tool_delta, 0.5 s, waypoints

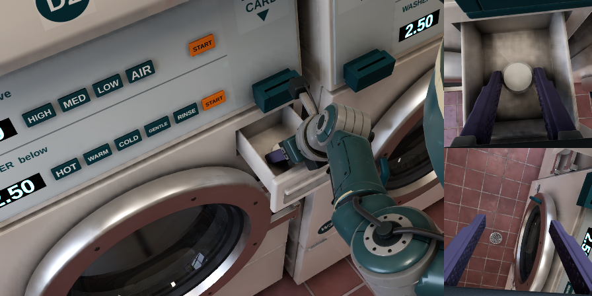R 369 483 517, -18 98 -6, -63 -7 77, 80. L 72 732 536, -27 84 47, 87 0 50, 39. Camera 1537, -4 80 60, 100 5 0

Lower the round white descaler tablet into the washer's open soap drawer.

R500500500 L493501512500500500512
